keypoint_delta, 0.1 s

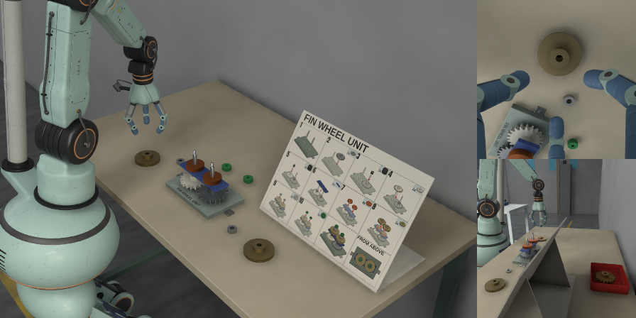R -269 908 1615, 0 100 -1, 78 1 63, 64, tips 0 -40 146, 35 20 147, -34 20 147. Base. Camera 1883, 0 54 84, 100 -1 0

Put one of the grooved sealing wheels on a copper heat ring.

R494518507498500500498500500t500500500i500500500m500500500 B500500500
